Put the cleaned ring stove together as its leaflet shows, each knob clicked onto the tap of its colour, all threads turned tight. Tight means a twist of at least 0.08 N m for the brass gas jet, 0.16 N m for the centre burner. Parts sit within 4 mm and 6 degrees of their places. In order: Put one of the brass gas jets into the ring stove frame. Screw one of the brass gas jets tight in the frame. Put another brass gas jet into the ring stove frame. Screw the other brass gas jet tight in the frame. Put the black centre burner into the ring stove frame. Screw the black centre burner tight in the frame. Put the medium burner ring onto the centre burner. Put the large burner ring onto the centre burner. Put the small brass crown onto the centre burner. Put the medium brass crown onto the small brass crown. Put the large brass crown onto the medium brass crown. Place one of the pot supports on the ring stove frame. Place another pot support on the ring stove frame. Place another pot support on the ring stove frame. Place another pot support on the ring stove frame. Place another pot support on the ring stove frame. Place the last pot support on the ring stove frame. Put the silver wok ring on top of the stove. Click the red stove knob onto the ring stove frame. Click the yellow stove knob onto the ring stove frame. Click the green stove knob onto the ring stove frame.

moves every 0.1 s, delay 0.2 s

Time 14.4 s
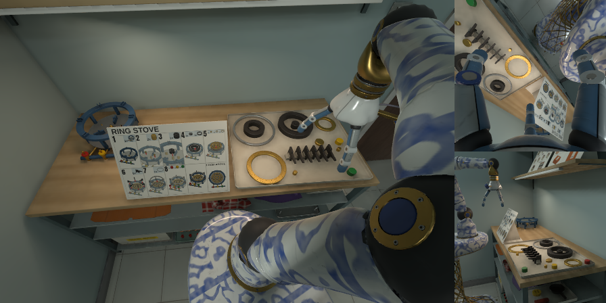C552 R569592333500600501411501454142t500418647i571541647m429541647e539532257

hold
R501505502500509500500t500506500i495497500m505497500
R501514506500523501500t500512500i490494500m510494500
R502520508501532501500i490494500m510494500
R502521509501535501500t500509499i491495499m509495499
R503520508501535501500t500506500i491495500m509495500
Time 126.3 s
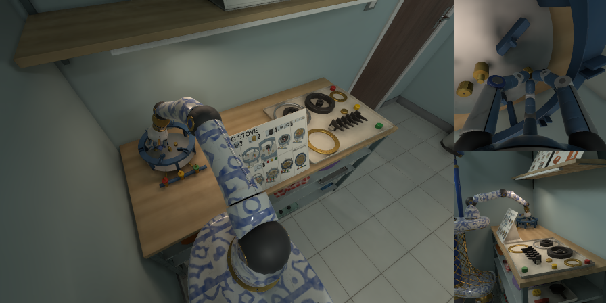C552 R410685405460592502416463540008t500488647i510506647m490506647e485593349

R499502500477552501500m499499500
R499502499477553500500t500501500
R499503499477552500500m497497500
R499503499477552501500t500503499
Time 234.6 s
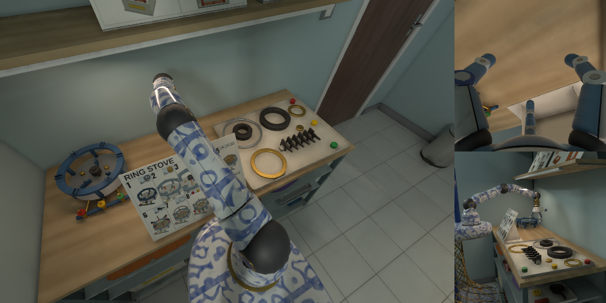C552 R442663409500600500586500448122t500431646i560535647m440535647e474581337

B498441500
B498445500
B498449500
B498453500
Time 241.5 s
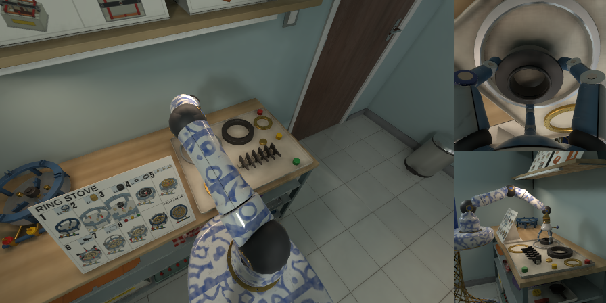C552 R461686411500600500586500448102t500441647i550528647m447530647e476585341

R472458497
R473461497
R476465498
R478470498
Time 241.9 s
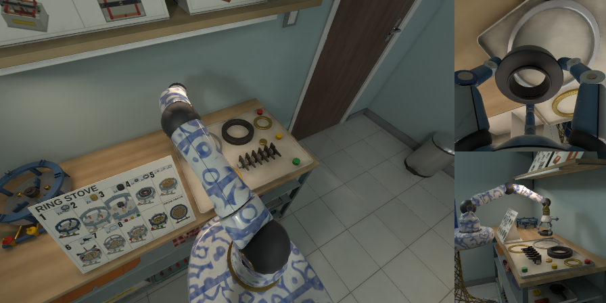C552 R450670410500600500586500448102t500441647i550528647m447530647e473580336

R484477498
R489482499
R493488499
hold
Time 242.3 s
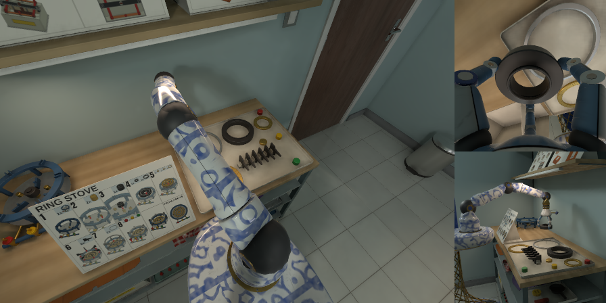C552 R443660409500600500586500448102t500441647i550528647m447530647e472580335

R499497500
hold
hold
Ri462481492
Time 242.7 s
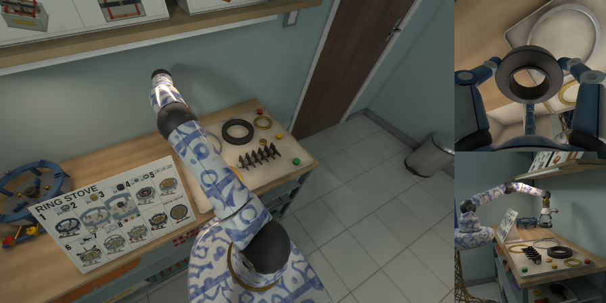C552 R442659409500600500586500448102t500441647i549529647m447530647e472580335

hold
B500501500
B500504500
B500509500
B501515500
B501520500
B501525500
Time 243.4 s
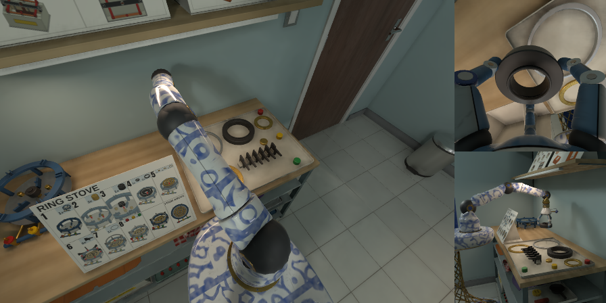C552 R442659409500600500586500448102t500441647i549529647m447530647e471580335

B500530500
B501534500
B501539500
B502543500
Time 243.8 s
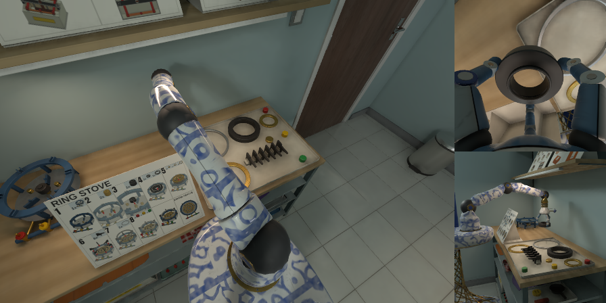C552 R442659409500600500586500448102t500441647i549529647m447530647e470580335

B501546500
B501550500
B501552500
B502555500
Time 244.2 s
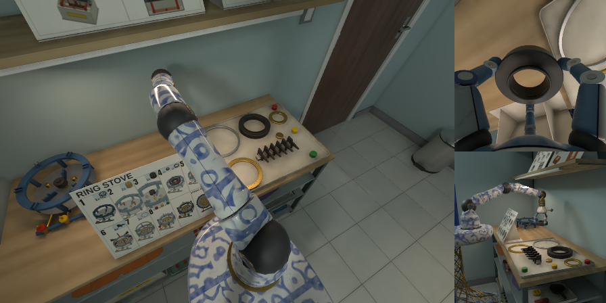C552 R442659409500600500586500448102t500441647i549529647m447530647e470580334

B502557500
B502560500
B502560500
B502561500
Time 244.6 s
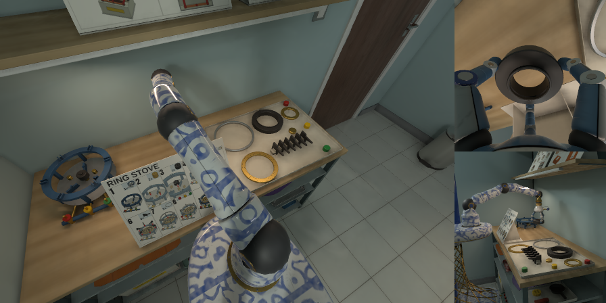C552 R442659409500600500586500448102t500441647i549529647m447530647e469580334

B502561500
B502561500
B502560500
B501559500
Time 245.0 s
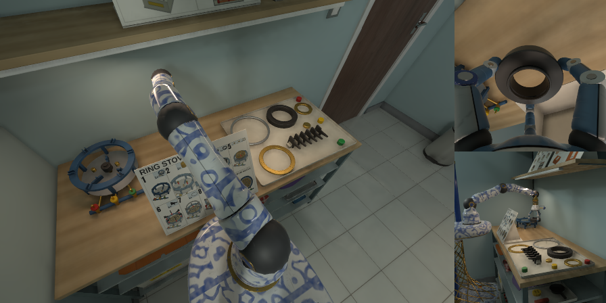C552 R442659409500600500586500448102t500441647i549529647m447530647e469580334

B501558500
B502555500
B502553500
B502551500
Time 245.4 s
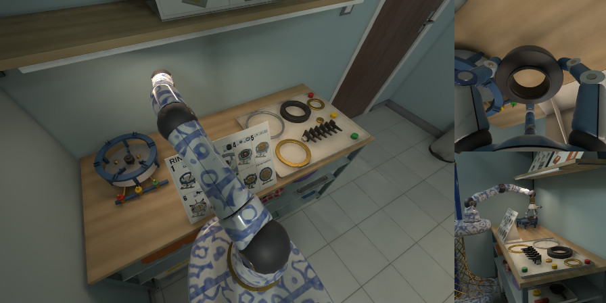C552 R442659409500600500586500448102t500441647i549529647m447530647e470580335

B501548500
B501544500
B501540500
B501536500
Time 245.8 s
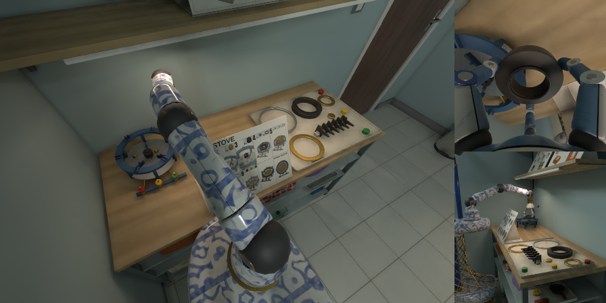C552 R442659409500600500586500448102t500441647i549529647m447530647e470580335

B501531500
B501526500
B501521500
B500516500
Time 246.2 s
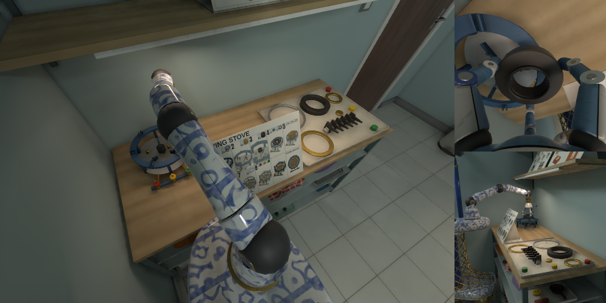C552 R442659409500600500586500448102t500441647i549529647m447530647e471580335

B500511500
B500506500
hold
hold
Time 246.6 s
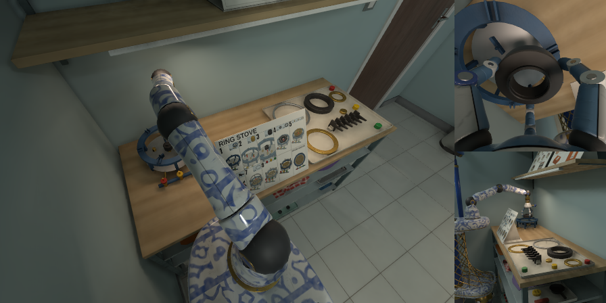C552 R442659409500600500586500448102t500441647i549529647m447530647e472580336

R500498499m540479492
R495502498
R489507496
R484511494
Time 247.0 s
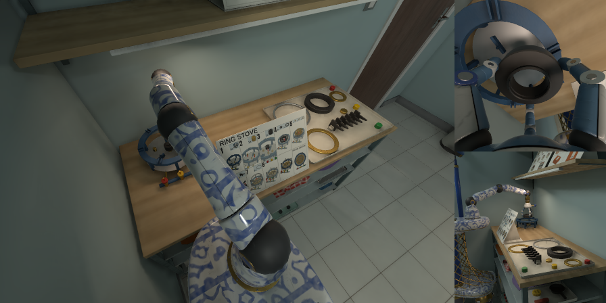C552 R442660409500600500586500448102t500441647i549529647m447530647e472581335

R481514493
R479517492
R479519492
R483518493
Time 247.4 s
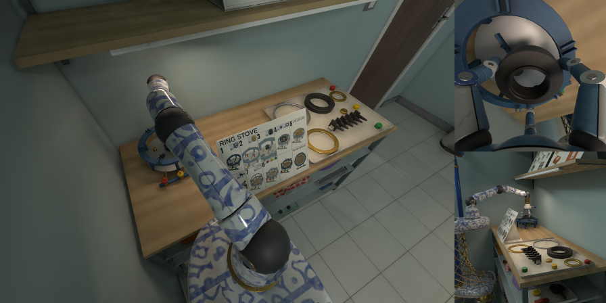C552 R435666407500600500586500448102t500441647i549529647m447530647e468586335

R488516495
R494512498
R498510499
R500504500
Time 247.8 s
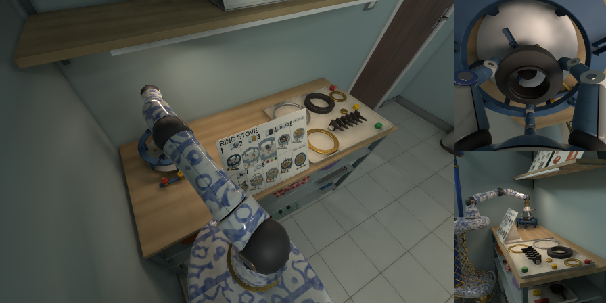C552 R428674404500600500586499448102t500441647i549529647m447530647e466592335

hold
hold
hold
hold
R500497499
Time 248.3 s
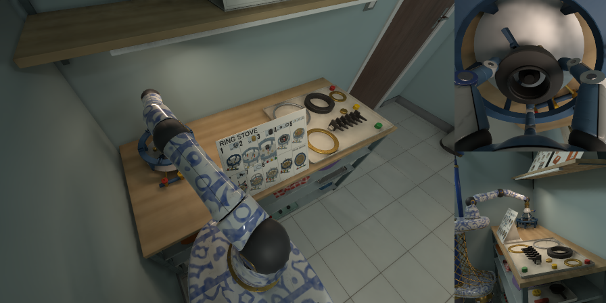C552 R428677404500600500586500448102t500441647i549529647m447530647e466593335

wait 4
R500498500
R500499500
R500500500500500501500
R500500499
R500501499
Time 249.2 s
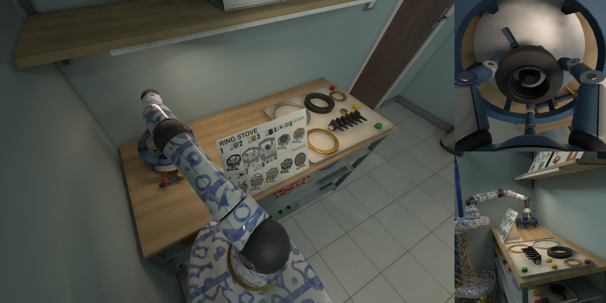C552 R428677404500600500586500448102t500441647i549529647m447530647e466593335

R500502499
R501503500t499529497m541478492
R501502500
R501502500
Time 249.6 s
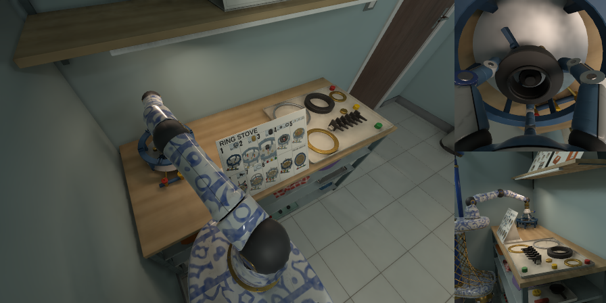C552 R428679404499600500586500448102t500441647i549529647m447530647e466594336

R500502499
R500502499
R500502500
R500502500
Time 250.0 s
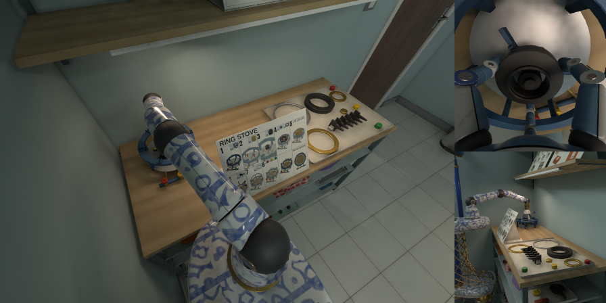C552 R427681404499600500586500448102t500441647i549529647m447530647e465595336

R501501500
hold
Rt499528496i462481492m540478492
hold
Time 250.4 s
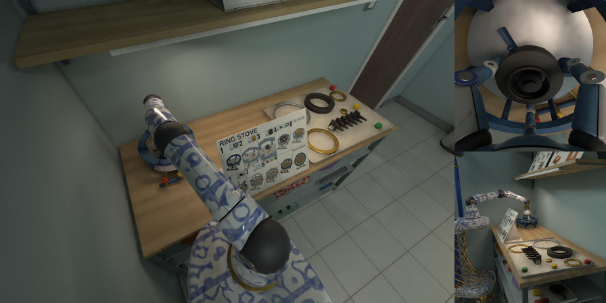C552 R427682404499600500586501448102t500441647i549529647m447531647e465596336

hold
R500500500t499514500i480490499m521488499
R500499500500501500500t500500501i500499500m500500501
Rt500499500i501500500m499500500
R500498500t500499500i501501500m499501500
R501498500500501500500t500498500i501501500m499500500
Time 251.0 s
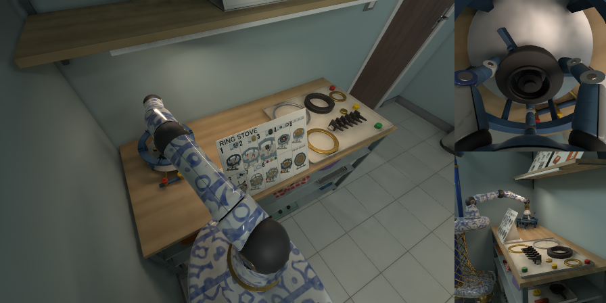C552 R427682404499600500585501448106t500439647i551529647m446532647e465596336

R501497500t500497500i502501500m499501500
R500494499t500491500i508504500m493504500
R500490499500501500500m493504500
R500487500t500495500m495503500
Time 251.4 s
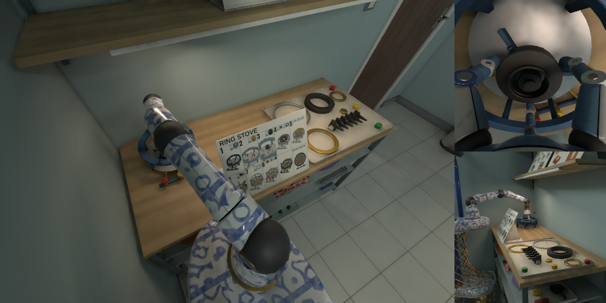C552 R427681404499600500585501447113t500435647i554531647m443533647e465595336

R500486500m500500499
R500491500t500501500i501501500m502499500
hold
R500499500
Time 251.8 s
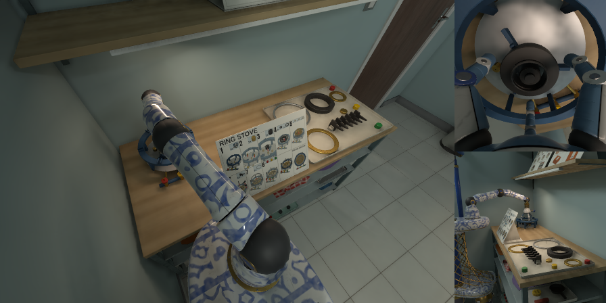C552 R427676404499600500584501446123t500430647i559534647m440535647e465592335

hold
R500497500
R500488500
R501477501500499500500
R510470504500492500500
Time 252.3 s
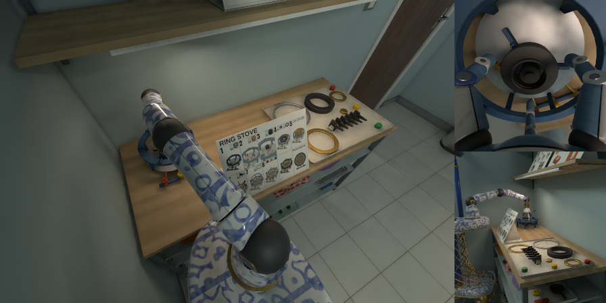C552 R428675404499600500584501446122t500431647i560534647m440535647e466591335

R521470509500484500500
R534478515500475500500
R543488519499470500500
R545496520500469499500
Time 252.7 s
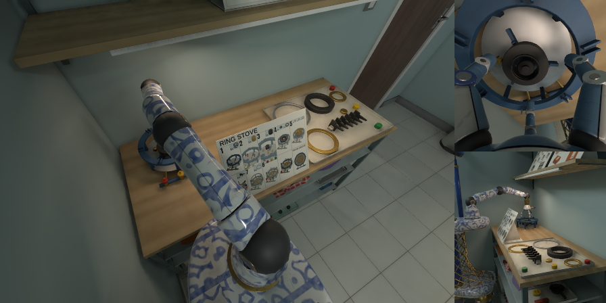C552 R433664407499600501592501460122t500431647i560535647m440535647e470584336

R542500519500471499500
R535501516500475500500
R529501513500480500500
R522501509500485500500
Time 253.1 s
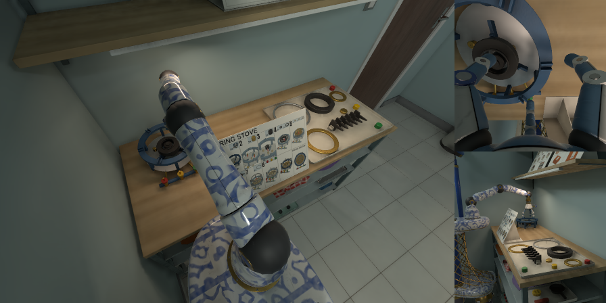C552 R451662415500600500600500502122t500431647i560535647m440535647e479581341

R515500506500489500500
R508500504
hold
hold
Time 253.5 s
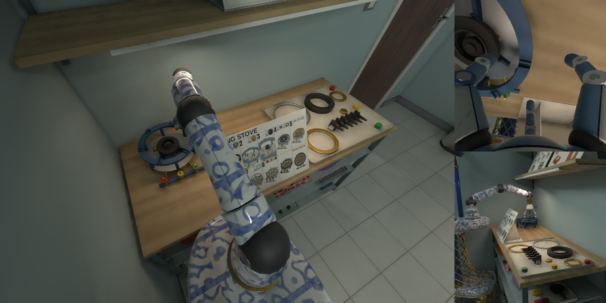C552 R459663419499600500597501522122t500431647i560535647m440535647e483581343

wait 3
R500500500
hold
hold
B500499500
R500500500 B500496500
B500491500
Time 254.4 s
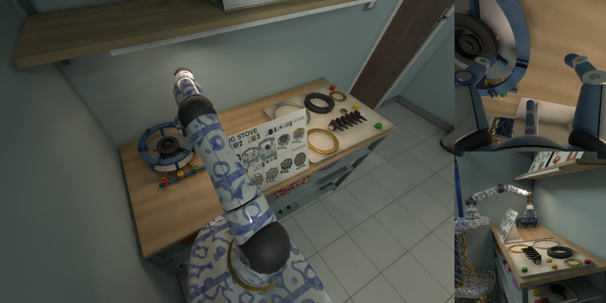C552 R459663419500600500598500522122t500431647i560535647m440535647e483581344

B500485500
R501500500 B500480500
B500475500
B500470500
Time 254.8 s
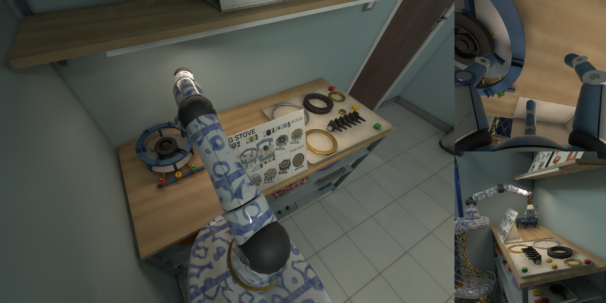C552 R459663419500600500598500522122t500431647i560535647m440535647e484581344

B500465500
B500460500
B500456500
B500452500
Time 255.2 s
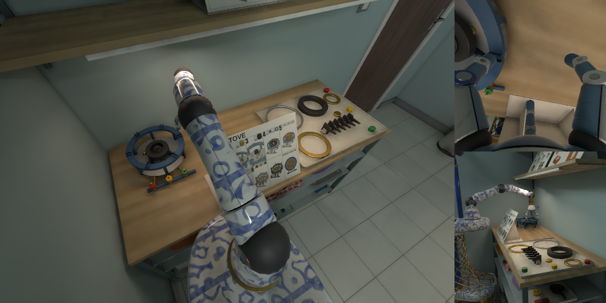C552 R459663419500600500598500522122t500431647i560535647m440535647e485581345

B499448499
B499445500
B500442500
B500440500
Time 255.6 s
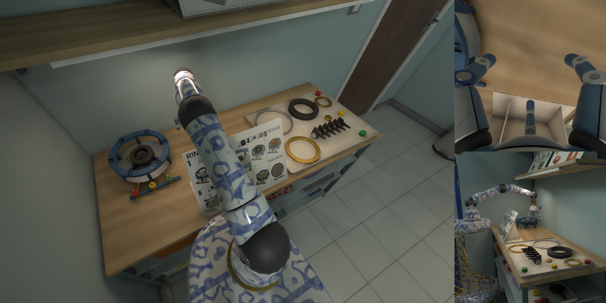C552 R459663419500600500598500522122t500431647i560535647m440535647e486581345

B500437500
B500435500
B500434500
B499432499
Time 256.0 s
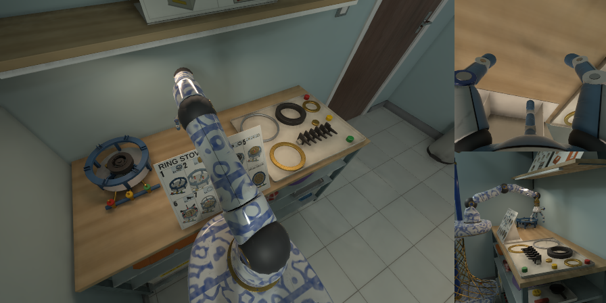C552 R459663419499600500598500522122t500431647i560535647m440535647e486581345

B499432499
B500432500
B500432500
B500432500
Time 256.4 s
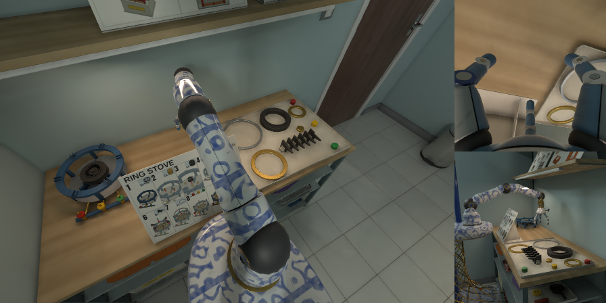C552 R459663419499600500598501522122t500431647i560535647m440535647e486581345

B500434500
B500435500
B500436500
B500439500
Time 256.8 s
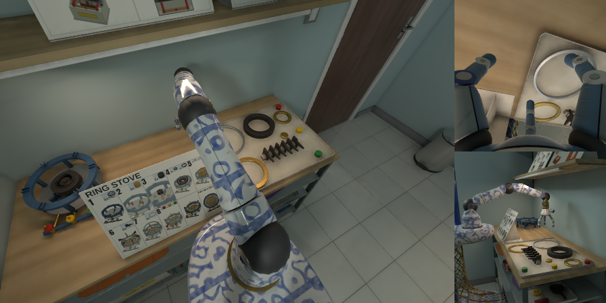C552 R459663419500600500598500522122t500431647i560535647m440535647e486581345

B500441500
B499445499
B499448500
B500452500
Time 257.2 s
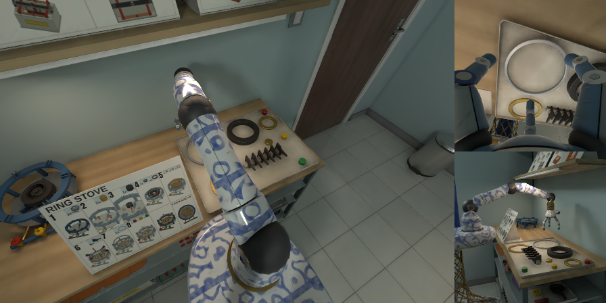C552 R459663419499600500598501522122t500431647i560535647m440535647e486581345

B500456500
B500460500
B500464500
B500469500
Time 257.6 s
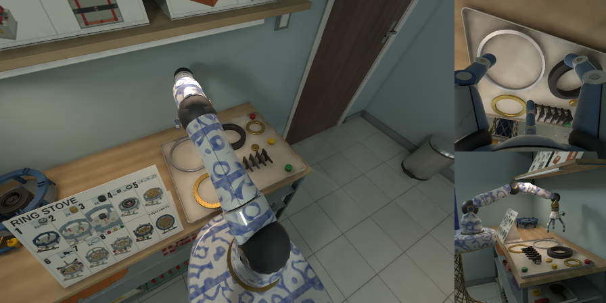C552 R459663419499600500598501522122t500431647i560535647m440535647e485581344

B500474500
B500479499
B500484500
B500489500
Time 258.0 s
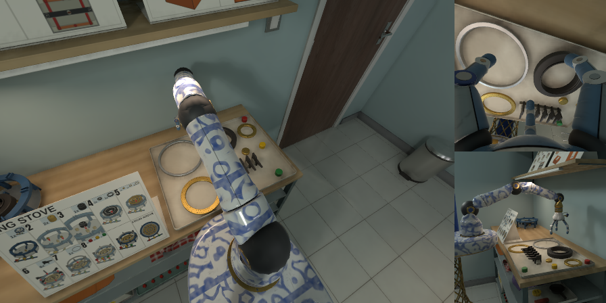C552 R459663419499600500598501522122t500431647i560535647m440535647e484581344

hold
hold
hold
hold
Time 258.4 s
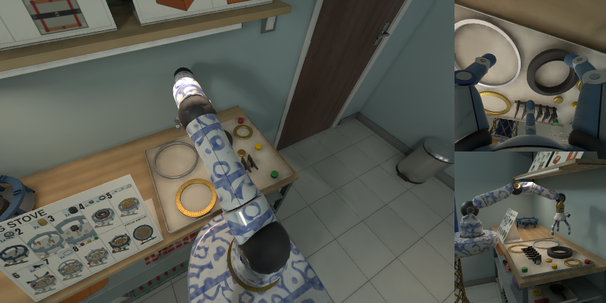C552 R459663419499600500598501522122t500431647i560535647m440535647e483581343

hold
Rt500499500i501500500m499500500
Rt500491498i508505498m492504498
Rt500477492i520512493m480511493
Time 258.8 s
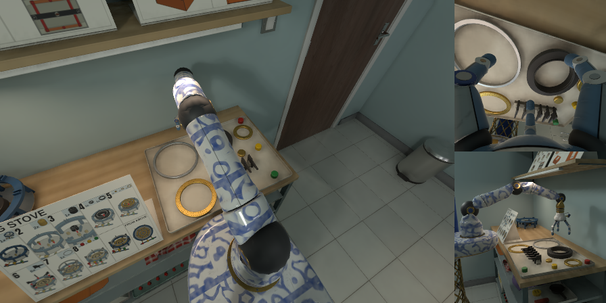C552 R459663419500600500598500522122t500431647i560535647m440535647e483581343

Rt500466485i530517486m470517486
Rt500470483i528516483m472516483
Rt500482488
Rt500492493
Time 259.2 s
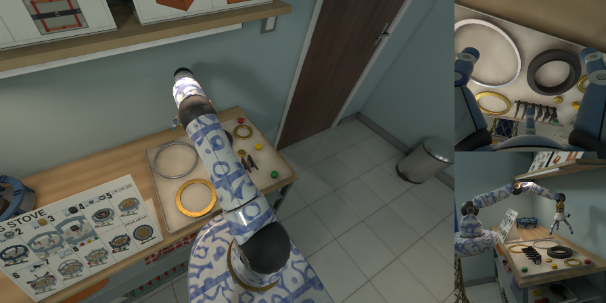C552 R459663419499600500598500522142t500399634i587550636m413550636e483581343

Rm496502497
hold
R503501500500500501500t500504503i496498503m505497503
R514506499499501505500t500510507i491495506m511494508
R526511498498502509500t500512509i489494508m511494508
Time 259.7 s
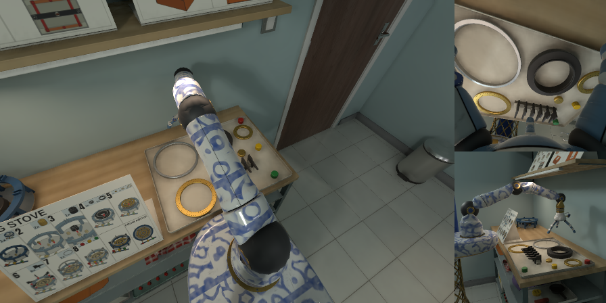C552 R459663419499600500598501522142t500391627i593554630m404555629e483581343

R535516498498503512500t500511509i490494508m511494508
R537519498498504513500t500510508i491495507m509495507
R533519499498504512500t500510507i489494508m511494508
R525518499498503510500t500511507i489494507m510494507
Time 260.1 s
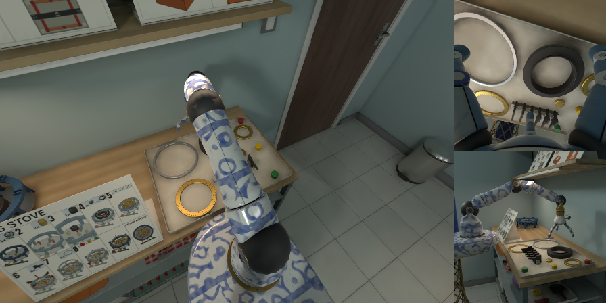C552 R470668418486599498597514519142t500404637i582548639m417548638e493576346

R514517499498501506500t500510506i489494505m510494505
R506514499t500509504i490494503m510494503
R501508499500500501500t500508502i491494501m509495501
R500502500t500507500i489494500m511494500
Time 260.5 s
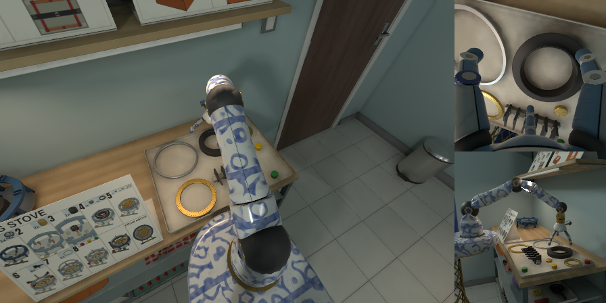C552 R478676418475597496595526516142t500416646i570541646m429541646e500578349

Rt500506500i490494500m510494500
Rt500507500i491495500m510494500
Rt500509500i496498500m504497500
Rt500509500i497498500m504498500
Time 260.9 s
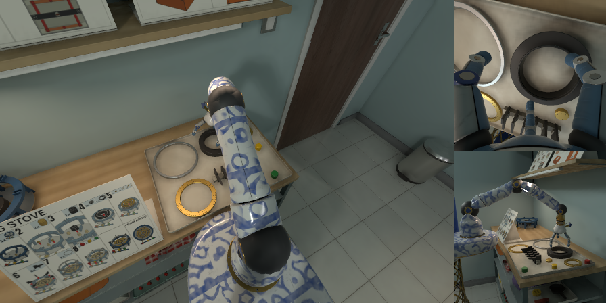C552 R478677418474597496595526515123t500426647i557533647m442534647e501578349

Rt500509500
Rt500502501i492495501m509495501
Rt500499500i499499500m501499500
Rt500502500
